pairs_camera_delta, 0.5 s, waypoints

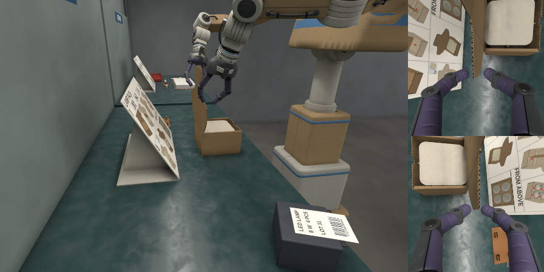R -42 -235 1033, -13 98 -17, -98 -16 -16, 14, tips 0 -15 146, 0 15 147. L 19 -120 751, -30 67 68, 94 8 34, 22, tips 0 20 146, 0 -19 147. Base. Camera 422, 2 -92 -39

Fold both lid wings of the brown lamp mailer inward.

R: position x=-2 y=+30 z=-18 rotation rx=+0.1 ry=+0.0 rz=+0.0 grip=-1 thumb thumb_x=+0 thumb_y=+0 thumb_z=-1 index index_x=+0 index_y=+0 index_z=+0 | L: position x=-9 y=+30 z=+12 rotation rx=-0.3 ry=-0.1 rz=+0.2 grip=+1 thumb thumb_x=+0 thumb_y=+0 thumb_z=+0 index index_x=+0 index_y=+0 index_z=+0 | base forward=+0 left=+0 turn_left=+0.0
